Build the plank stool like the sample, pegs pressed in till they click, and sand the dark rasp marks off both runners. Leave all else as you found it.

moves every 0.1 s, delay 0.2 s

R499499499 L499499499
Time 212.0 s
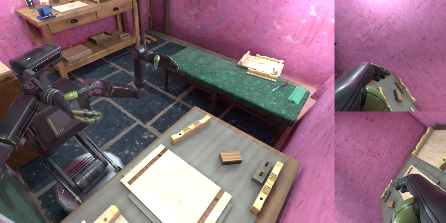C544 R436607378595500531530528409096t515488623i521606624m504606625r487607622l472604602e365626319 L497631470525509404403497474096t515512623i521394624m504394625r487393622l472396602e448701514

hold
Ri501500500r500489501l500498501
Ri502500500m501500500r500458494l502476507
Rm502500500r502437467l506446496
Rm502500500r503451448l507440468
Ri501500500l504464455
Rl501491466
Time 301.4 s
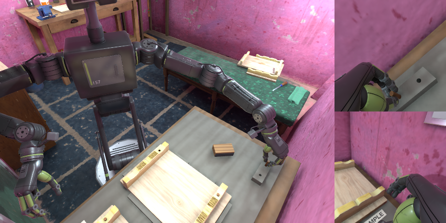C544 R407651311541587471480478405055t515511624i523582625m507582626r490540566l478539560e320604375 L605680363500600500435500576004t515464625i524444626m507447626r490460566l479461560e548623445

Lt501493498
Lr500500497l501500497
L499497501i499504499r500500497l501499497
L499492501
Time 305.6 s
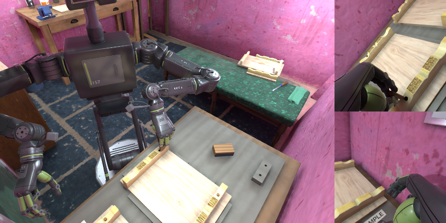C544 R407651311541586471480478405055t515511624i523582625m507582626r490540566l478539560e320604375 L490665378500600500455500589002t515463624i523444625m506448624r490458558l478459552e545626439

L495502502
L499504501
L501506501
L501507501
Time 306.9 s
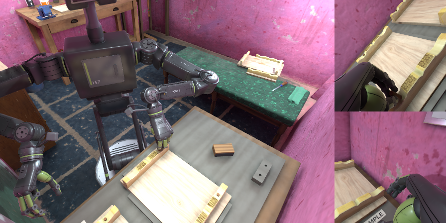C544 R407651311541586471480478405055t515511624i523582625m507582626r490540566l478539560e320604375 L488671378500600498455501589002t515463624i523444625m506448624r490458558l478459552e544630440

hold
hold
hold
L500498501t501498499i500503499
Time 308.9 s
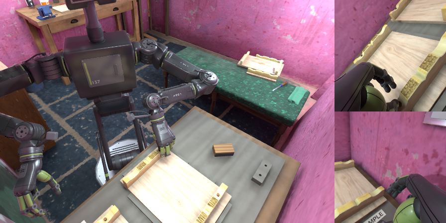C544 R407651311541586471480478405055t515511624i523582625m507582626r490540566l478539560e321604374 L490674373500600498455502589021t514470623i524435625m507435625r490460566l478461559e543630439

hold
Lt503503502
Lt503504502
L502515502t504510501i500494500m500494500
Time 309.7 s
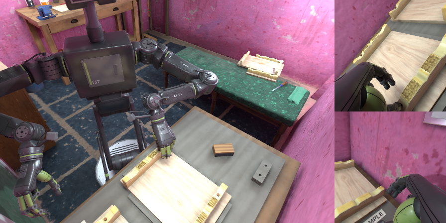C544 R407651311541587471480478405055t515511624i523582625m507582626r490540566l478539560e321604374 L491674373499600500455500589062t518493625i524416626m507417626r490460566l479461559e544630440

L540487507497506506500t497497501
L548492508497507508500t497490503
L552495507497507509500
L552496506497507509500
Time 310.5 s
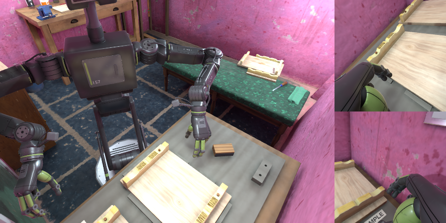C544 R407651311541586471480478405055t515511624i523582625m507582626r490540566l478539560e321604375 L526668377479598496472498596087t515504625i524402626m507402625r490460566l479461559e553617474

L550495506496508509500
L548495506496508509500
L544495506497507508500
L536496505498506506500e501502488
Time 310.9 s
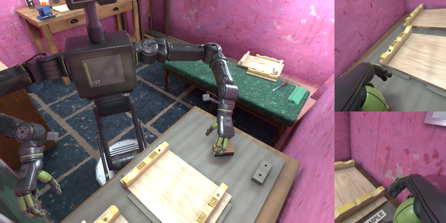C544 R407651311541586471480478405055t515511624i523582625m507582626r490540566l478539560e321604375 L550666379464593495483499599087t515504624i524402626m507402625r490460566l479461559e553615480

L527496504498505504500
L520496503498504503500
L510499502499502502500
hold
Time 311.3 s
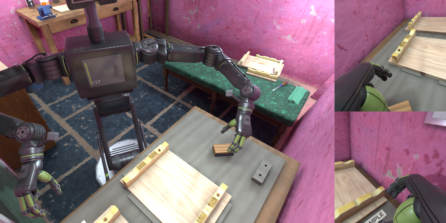C544 R407651311541587471480478405055t515511624i523582625m507582626r490540566l478539560e321604375 L564665380457590496490500600087t515504624i524402626m507402625r490460566l479461559e553616476

hold
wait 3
L498498500
hold
hold
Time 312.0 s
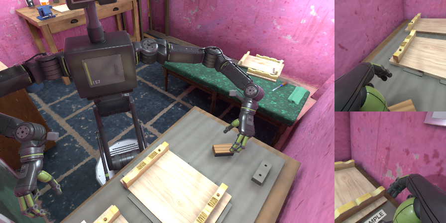C544 R407651311541587471480478405055t515511624i523582625m507582626r490540566l478539560e321604375 L564665380456590496490500600087t515504624i524402626m507402625r490460566l479461559e553616475

hold
L501505507500501500500
L504512512
L506513513500501500500
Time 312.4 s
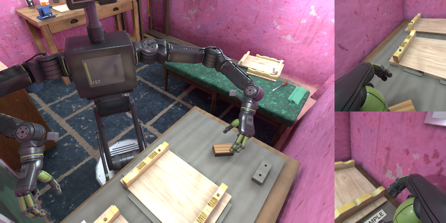C544 R407651311541587471480478405055t515511624i523582625m507582626r490540566l478539560e320604375 L564666381456590496491500600087t515504624i524402626m507402625r490460566l479461559e553616475

L505510511
L502505507500501500500
hold
hold
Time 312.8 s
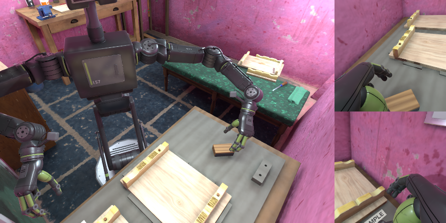C544 R407651311541587471480478405055t515511624i523582625m507582626r490540566l478539560e321604375 L567671385456590496492500600087t515504624i524402626m507402625r490460566l479461559e553617477

hold
hold
L497514501t500495500i500504500m500505500
L495528500
L495530500t500496500i500504500m500505500
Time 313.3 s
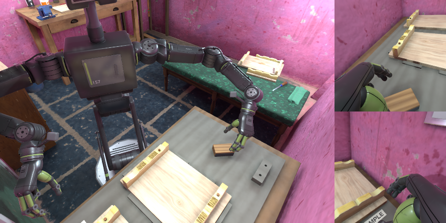C544 R407651311541587471480478405055t515511624i523582625m507582626r490540566l478539560e321604375 L567671385456590496493500600087t515504625i524402626m507402625r490460566l479461559e553618477

L496524500t500496500i500503500m500505500
L496521500t500496500i500503500m500505500
L497517500t500496500i500503500m500505500
L498509501t500496500i500503500m500505500
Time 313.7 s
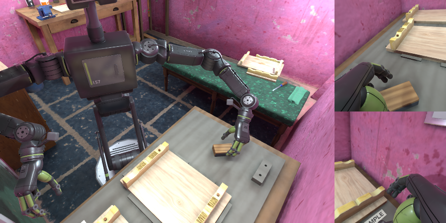C544 R407651311541587471480478405055t515511624i523582625m507582626r490540566l478539560e321604375 L565684385456590497493500600074t515498625i524408626m507410625r490460566l479461559e552622475

L499503501t500496500i500503500m500505500
Lt500496500i500503500m500505500
Lt500496500i500503500m500505500
Lt500496500i500504500m500505500
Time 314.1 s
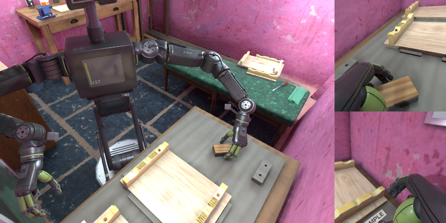C544 R407651311541587471480478405055t515511624i523582625m507582626r490540566l478539560e321604375 L565688385456590497493500600064t515493625i524412626m507416625r490460566l479461559e552623475

Lt500496500i500504500m500505500
Lt500496500i500504500m500505500
Lt500496500i500504500m500500499
Lt500496500i500505500m500499500
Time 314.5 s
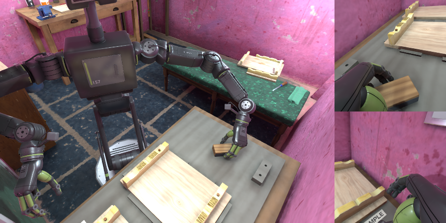C544 R407651311541587471480478405055t515511624i523582625m507582626r490540566l478539560e321604375 L565688385456590497493500600054t515488625i524416626m507422626r490460566l479461559e552623475

Lt500501500i500505500
Li500505500
Li500506500
Li500506500
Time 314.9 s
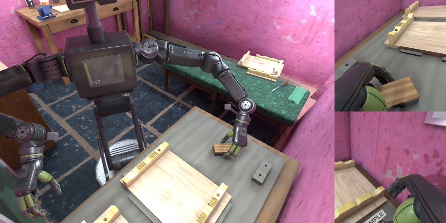C544 R407651311541587471480478405055t515511624i523582625m507582626r490540566l478539560e321604375 L565688385456590497493500600050t515486625i524422626m507421625r490460566l479461559e552623475

Lt500494499i500503499m500503499
Lt501481497i499506498m499508498r500499498l500500498
Lt502471494i499511497m499513496r500500497
Lt502471494i498514497m500512497r500500497l501500497
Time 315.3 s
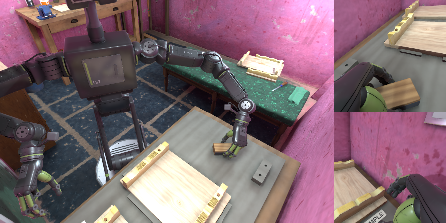C544 R407651311541587471480478405055t515511624i523582625m507582626r490540566l478539560e321604375 L565688385456590497493500600049t515488624i524426626m507422625r490460566l479461559e552623475

Lt502471494i498516497m500514497r500500497
Lr500500497l501499498
Lt502471493r500500497l500500498
Lr500500497l500500498
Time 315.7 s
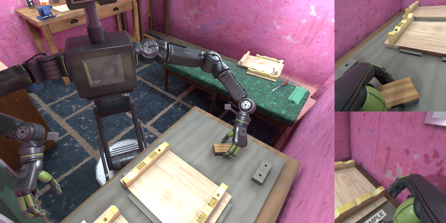C544 R407651311541587471480478405055t515511624i523582625m507582626r490540566l478539560e321604375 L565688385456590497493500600045t515484624i523426625m506425625r490460562l479460556e552623475

hold
Lr500499497l500499498
L499495501
L499481501
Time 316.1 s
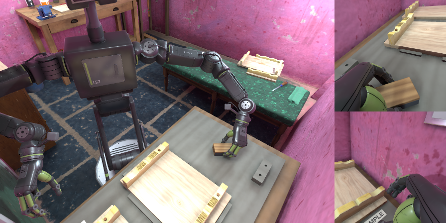C544 R407651311541587471480478405055t515511624i523582625m507582626r490540566l478539560e321604375 L565688385456590497493500600044t515485624i523426625m506425625r490460559l479460554e552623475

L498465499r500499499l500499499
L493457490500497500500
L488458479500493500500
L482472465500489500500r499499499l500500499
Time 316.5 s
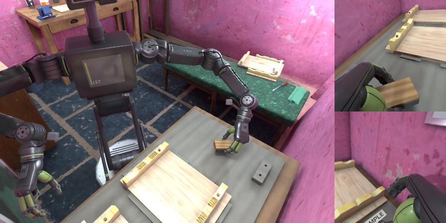C544 R407651311541587471480478405055t515511624i523582625m507582626r490540566l478539560e321604375 L564679385456590496492500600044t515484624i523426625m506425625r490459557l478459552e553620476

L478487456500486500500e501500479
L476496451500484501500e500503473
L477496451500484501500e499502468
L476497451500484501500e497503465
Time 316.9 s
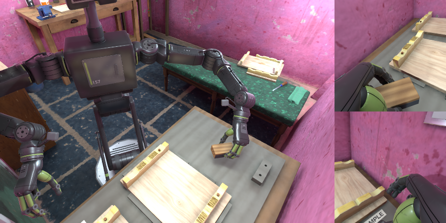C544 R407651311541587471480478405055t515511624i523582625m507582626r490540566l478539560e321604375 L557669368457590489475500597044t515484624i523426625m506425625r490458556l478458551e553618472

L476496451500483500500
L476497452500483500500
L476497451500484500500
L477498452500484500500
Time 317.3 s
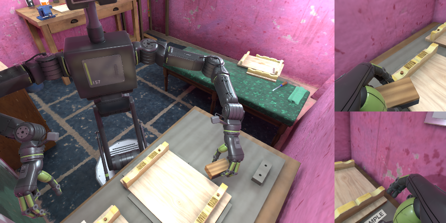C544 R407651311541587471480478405055t515511624i523582625m507582626r490540566l478539560e320604375 L546668347460589479453500588044t515484624i523426625m506425625r490458556l478458551e552619458

L477497452500483500500
L478497453500484501500
L478498456500485501500
L482500465500488500500
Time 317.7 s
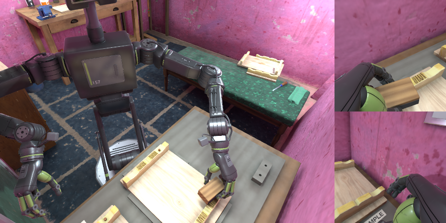C544 R407651311541587471480478405055t515511624i523582625m507582626r490540566l478539560e320604375 L536667325466589471434500576044t515484624i523426625m506425625r490458556l478458551e545621438

L487502476500491500500
L494501488499495500500
hold
hold
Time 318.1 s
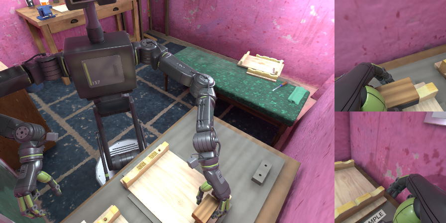C544 R407651311541587471480478405055t515511624i523582625m507582626r490540566l478539560e320604375 L529668311470589466424499565044t515484624i523426625m506425625r490458556l478458551e535622422

hold
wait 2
L500499501
hold
L501499502
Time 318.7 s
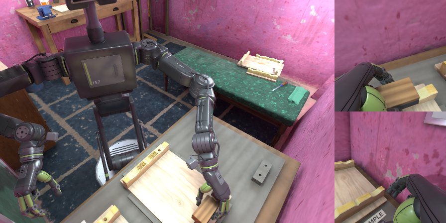C544 R407651311541586471480478405055t515511624i523582625m507582626r490540566l478539560e320604375 L529668311470589465423500564044t515484624i523426625m506425625r490458556l478458551e534622421

hold
hold
hold
L500505502500499499500
L500511502500499498500
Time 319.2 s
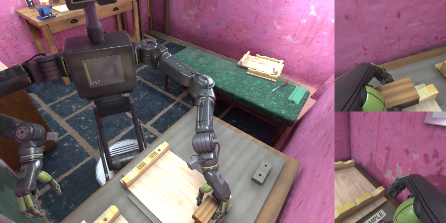C544 R407651311541586471480478405055t515511624i523582625m507582626r490540566l478539560e320604375 L530668311470589465423500564044t515484624i523426625m506425625r490458556l478458551e534622421

L498511500500500498500
L498506499
L505502506
L513502516
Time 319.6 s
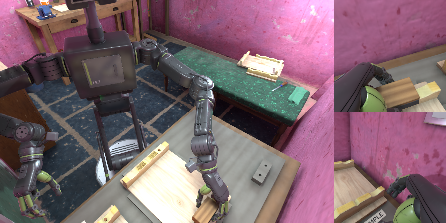C544 R407651311541586471480478405055t515511624i523582625m507582626r490540566l478539560e320604375 L529672310472589465423502564044t515484624i523426625m506425625r490458556l478458551e533624420

L520502524e516497520
L520501523
L506501507
L488502488
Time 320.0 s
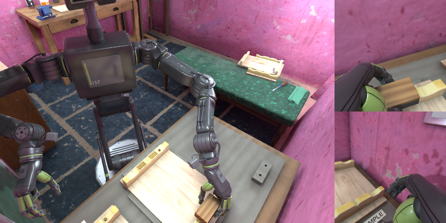C544 R407651311541586471480478405055t515511624i523582625m507582626r490540566l478539560e320604375 L535672316473589465423502564044t515484624i523426625m506425625r490458556l478458551e539623428

L478502477
L477502477t501471493i499515497m499514495r500499500
L485502486
hold
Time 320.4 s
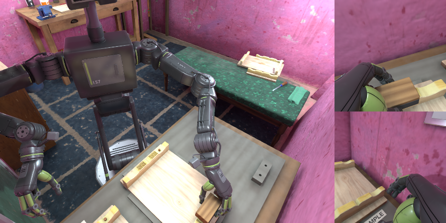C544 R407651311541586471480478405055t515511624i523582625m507582626r490540566l478539560e321604375 L532672313473589465423502564044t515484624i523426625m506425625r490458556l478458551e535623423

hold
hold
L509502512
L518502522
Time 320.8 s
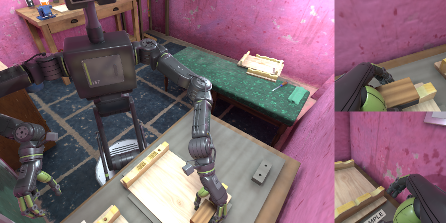C544 R407651311541586471480478405055t515511624i523582625m507582626r490540566l478539560e320604375 L528672309473589465423502564044t515484624i524426625m506425625r490457556l478458551e532624419

L524501528
L521501525
L505502507e503497504
L488502488
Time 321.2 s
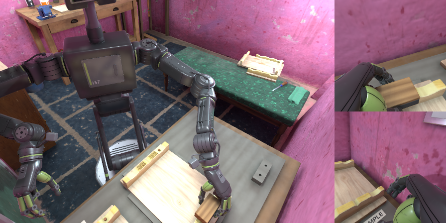C544 R407651311541586471480478405055t515511624i523582625m507582626r490540566l478539560e320604375 L534672315473589465423502564044t515484624i524426625m506425625r490457556l478458551e537624425

L478502477
L479502478
L494502496
L511502515
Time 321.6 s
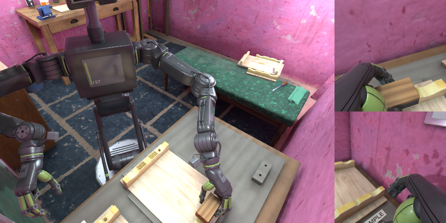C544 R407651311541586471480478405055t515511624i523582625m507582626r490540566l478539560e321604375 L532672313472589465423502564044t515484624i524426625m506425625r490457556l478458551e535623423

L522501527
L521501526
L506502507
L488502487
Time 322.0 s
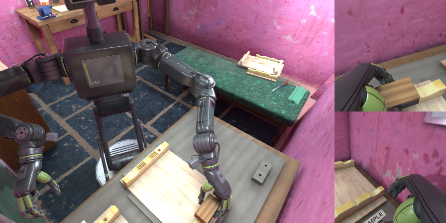C544 R407651311541586471480478405055t515511624i523582625m507582626r490540566l478539560e320604375 L533672315473589465423502564044t515484624i524426625m506425625r490457556l478458551e537624425

L477502477
L479502478
L494502496e495498493
L512502516
